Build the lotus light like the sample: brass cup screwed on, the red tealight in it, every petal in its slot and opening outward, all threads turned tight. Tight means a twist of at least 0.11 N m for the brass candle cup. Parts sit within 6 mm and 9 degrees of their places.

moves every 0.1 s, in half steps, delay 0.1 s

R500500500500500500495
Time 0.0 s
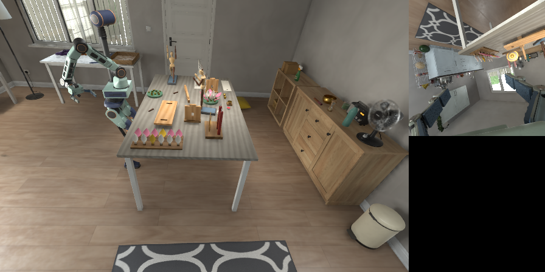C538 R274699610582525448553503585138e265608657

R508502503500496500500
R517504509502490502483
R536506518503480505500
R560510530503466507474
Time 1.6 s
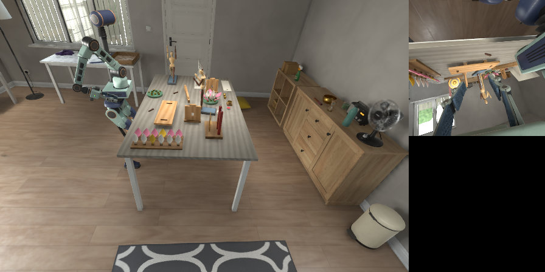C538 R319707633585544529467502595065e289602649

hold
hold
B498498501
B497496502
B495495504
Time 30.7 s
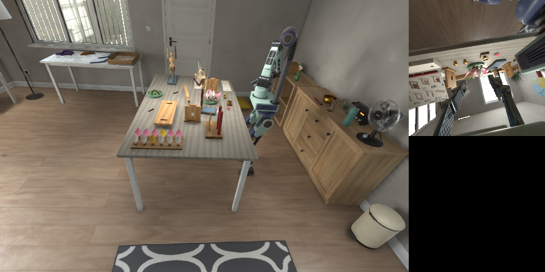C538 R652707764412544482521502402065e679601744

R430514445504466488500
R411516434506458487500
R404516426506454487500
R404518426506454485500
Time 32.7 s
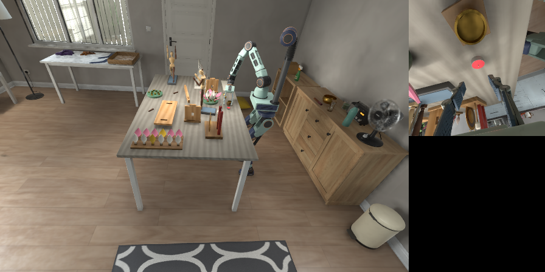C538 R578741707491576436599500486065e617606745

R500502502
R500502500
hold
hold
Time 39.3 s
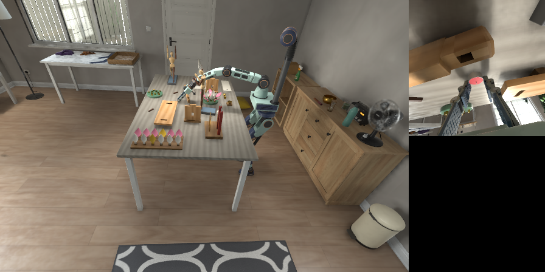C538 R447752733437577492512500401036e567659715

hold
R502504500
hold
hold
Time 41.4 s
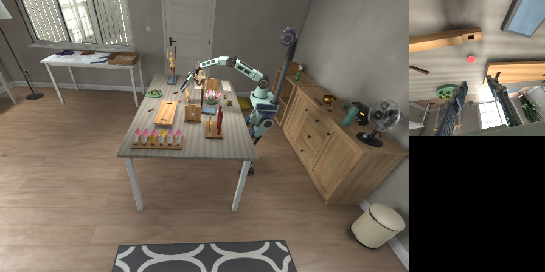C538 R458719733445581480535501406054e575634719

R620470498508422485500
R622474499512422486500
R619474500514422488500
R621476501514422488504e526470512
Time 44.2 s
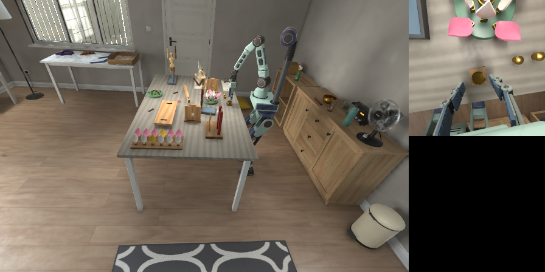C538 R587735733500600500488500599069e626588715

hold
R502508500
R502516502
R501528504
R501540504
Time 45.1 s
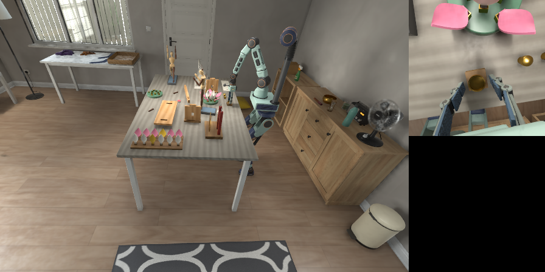C538 R587747734500600500488500599069e617594722

R500508502
hold
R500502500
hold
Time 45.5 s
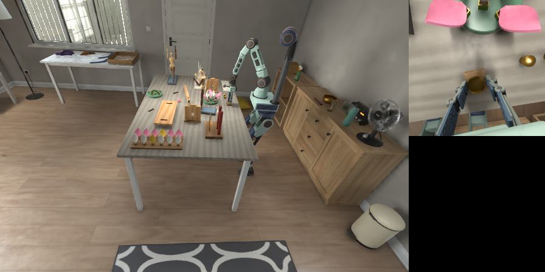C538 R587748734500600500488500599045e615595723

hold
R500492498
R500480498
R500458500
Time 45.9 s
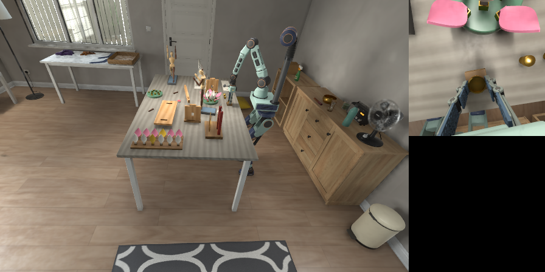C538 R587747734500600500488500599044e615595722

R500440502
R500424500
R499418496500498500500
R497416481500486500500
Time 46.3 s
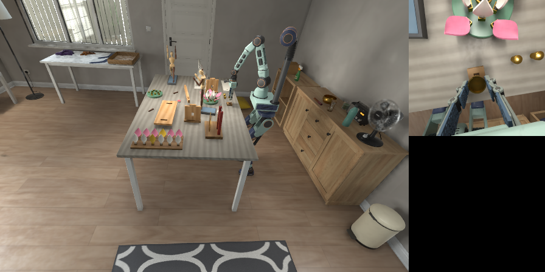C538 R587733734500600500488500599044e627588716

R496420461500470500500
R490442432500448498500
R486466405498428498500
R485486390498416500500
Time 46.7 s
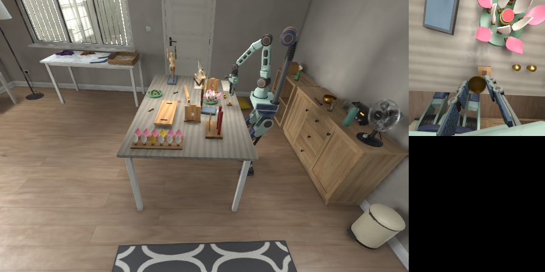C538 R586718723500600501459499591044e640583703

R484496384498412500500
R486502380498410500500
R484502380498408500500
R484502382498410500500
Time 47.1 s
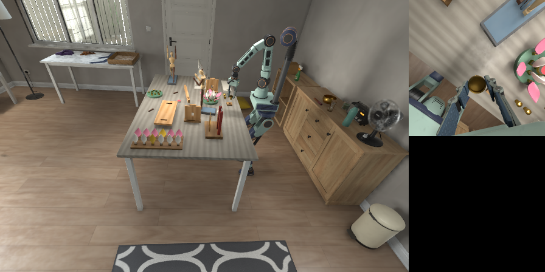C538 R583717697500600501411500545044e643582696

R482502380496410499500
R484502384496412499500
R486502393498418500500
R488502409498432502500e456512507
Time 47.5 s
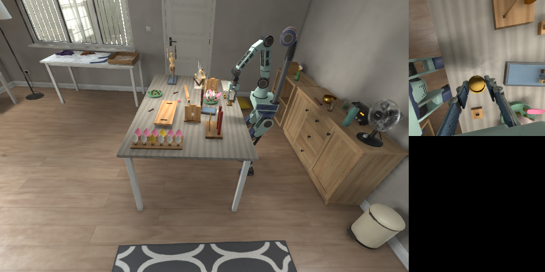C538 R580717672500600501402500479044e637583695

R489502427496446501500
R492500450496462499500
R497500469498480500500
R498500486500490500500
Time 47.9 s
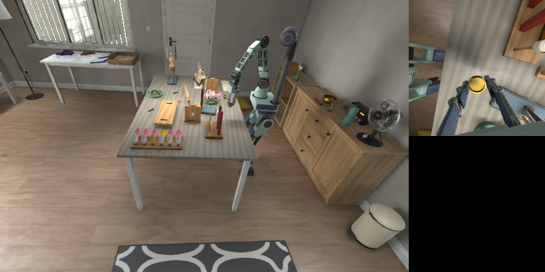C538 R578717658500600500416500446044e629585696

hold
hold
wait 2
R500500500 B500502501
B500504503
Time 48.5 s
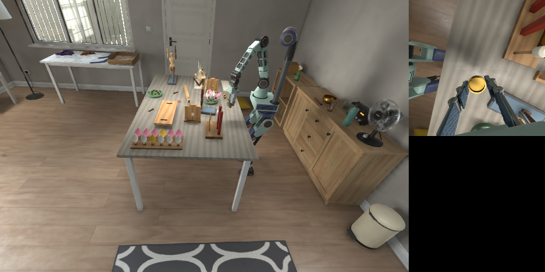C538 R578717657500600500418500443044e627586696

B500506504
B500507505
B499509507
B499511508
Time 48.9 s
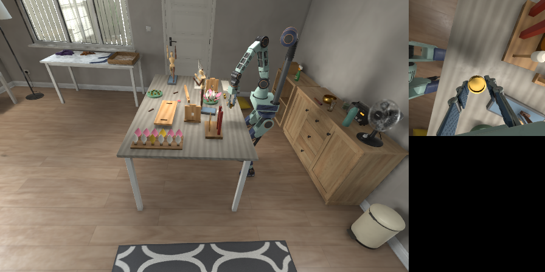C538 R578717654500600500418500442044e627586693

B499513509
B499515510
B499517512
B499518513
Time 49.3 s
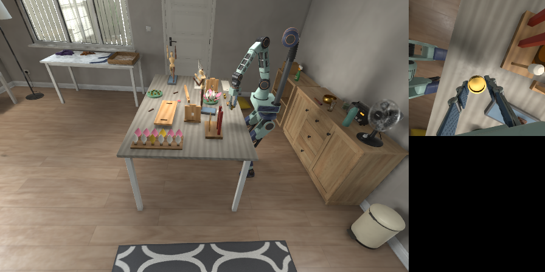C538 R580717646500600500420500440044e628586687

B498520514
B498522515
B498524516
B498524517
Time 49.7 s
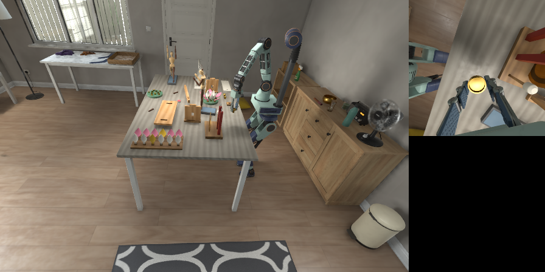C538 R583717634500600500423500437044e629586677

B498526518
B498528519
B498529520
B498531521
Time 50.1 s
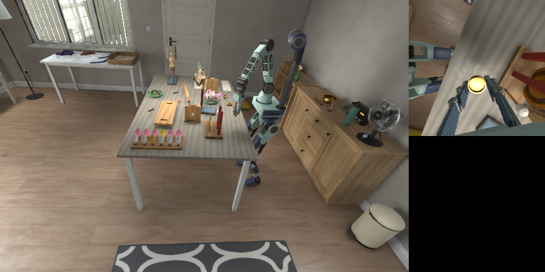C538 R587717618500600500426500433044e631586663

B497531522
B497532523
B497534524
B497535524
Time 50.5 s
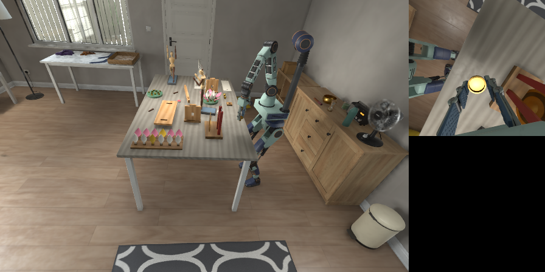C538 R594717599500600500431500428044e634586648

B497535524
B497536525
B497537525
B497538526
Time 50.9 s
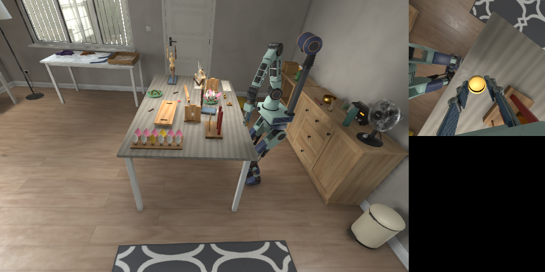C538 R602717579500600500437500423044e639586630

B497538526
B497538527
B496540528
B496540528
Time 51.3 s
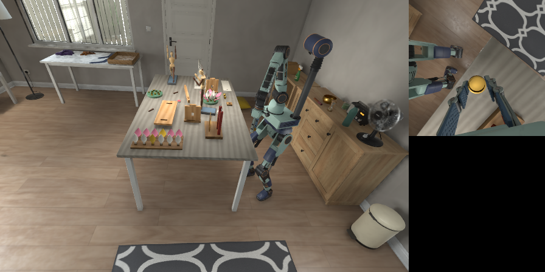C538 R613717557500600500443500418044e646586611

B497540528
B497540528
B497540527
B496540527
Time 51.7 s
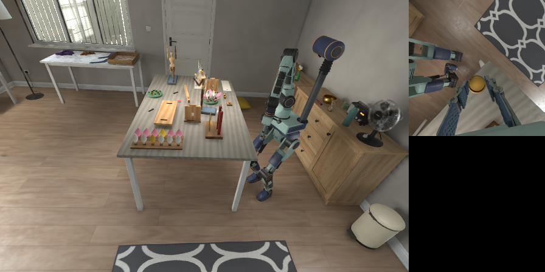C538 R627717536500600500450500413044e655586592

B496540528
R500500500498500500500 B496539528
B497539527
B497539527
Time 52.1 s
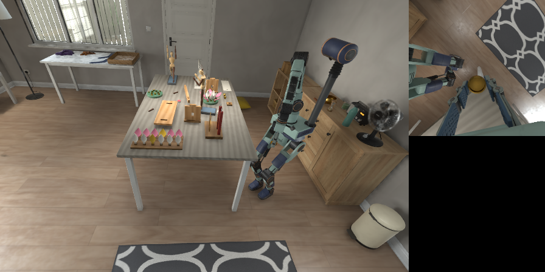C538 R643717516500600500458500409044e665586575

B497538526
B497538526
B497537525
B497537526
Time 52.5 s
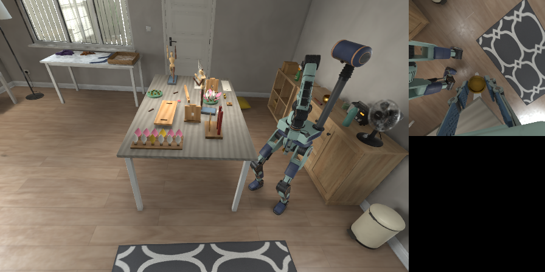C538 R659717498500600500466500406044e677586558

B497535525
B497534524
B497533523
B497533523
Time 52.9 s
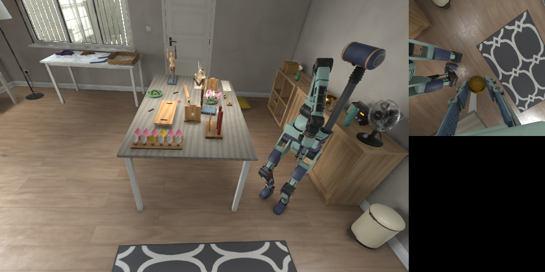C538 R675717482500600500473500404044e688586544

B497532522
B498530521
B498529520
B498527519
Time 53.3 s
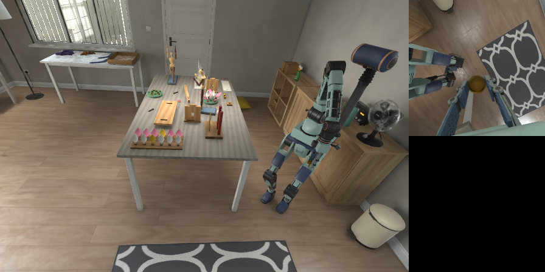C538 R691717470500600500480500402044e700586532

B498526518
B498525517
B498523516
B498521514
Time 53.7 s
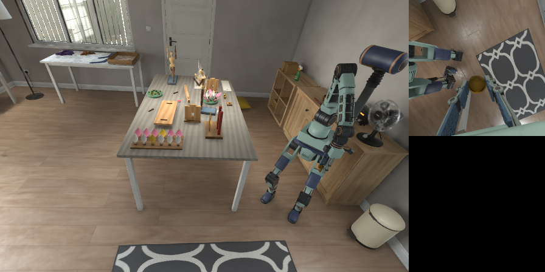C538 R705717460500600500485500401044e710586523

B499520513
B499518513
B499516512
B499515510
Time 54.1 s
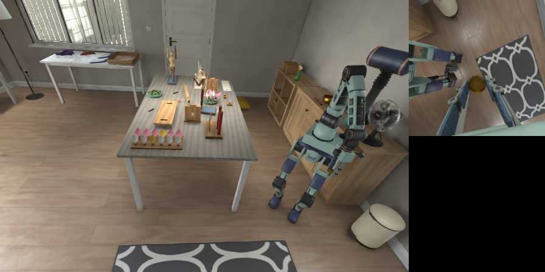C538 R715717453500600500489500401044e718586516

B499513508
B499511507
B499509507
B500507505
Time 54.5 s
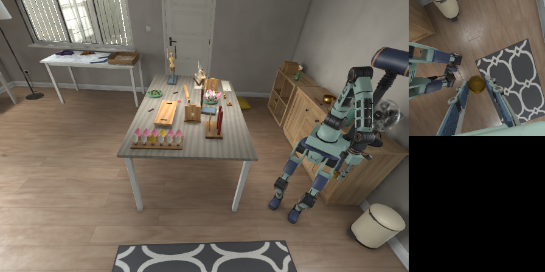C538 R722717449500600500492500400044e723586512

B500505504
B500503502
hold
B501501500
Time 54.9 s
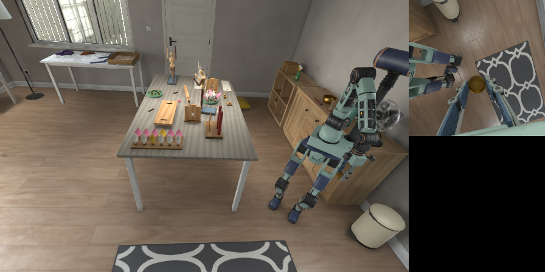C538 R725717447500600500493500400044e725586510

B504501499
B508501497
B511501495
B515502493
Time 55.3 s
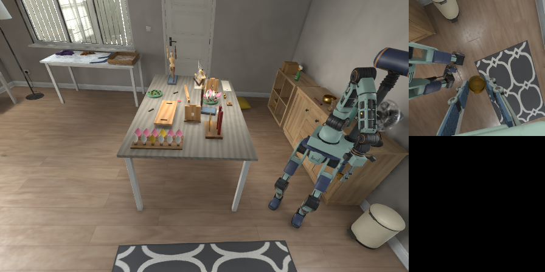C538 R724717446500600499493499400044e724585509

B518502492
B522502491
B525503489
B528503488
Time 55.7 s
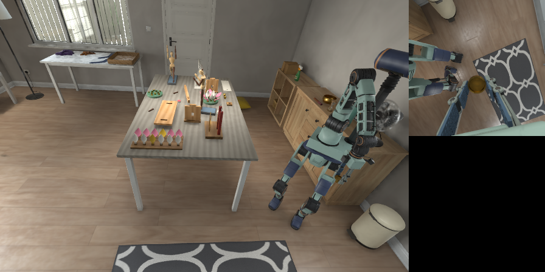C538 R718717440500600499491500400044e719585503

B531503486
B534504485
B537504484
B540504483
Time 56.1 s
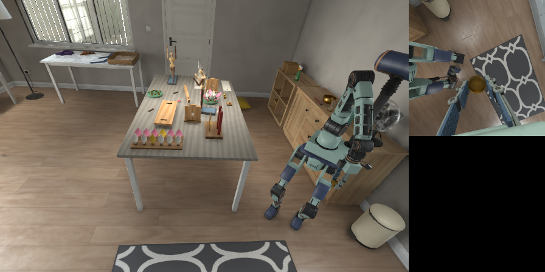C538 R706717430500600499486499401044e710586493

B543504481
B546505480
B549505479
B551505478
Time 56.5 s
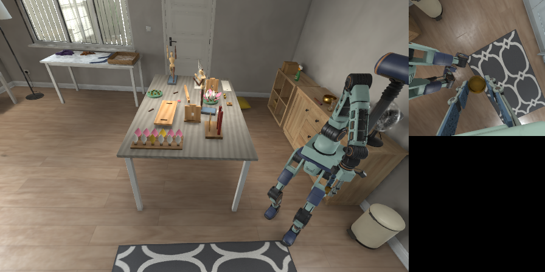C538 R689717416500600499481499402044e697585479

B554505477
B557506476
B559506475
B561506473
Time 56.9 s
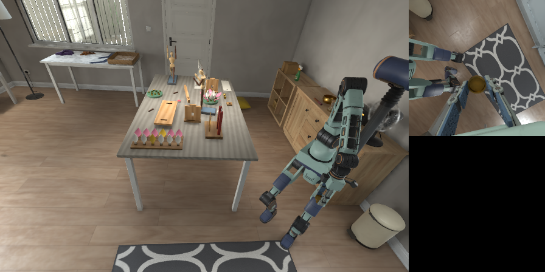C538 R668717401500600499474500403044e680586463

B562505473
B563506473
B566506471
B569506470
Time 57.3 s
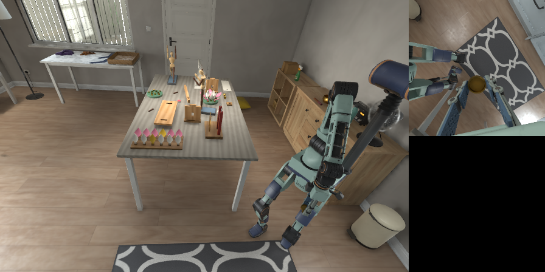C538 R641717385500600499466500406044e658586446

B570506470
B571507469
B571507469
B572506469
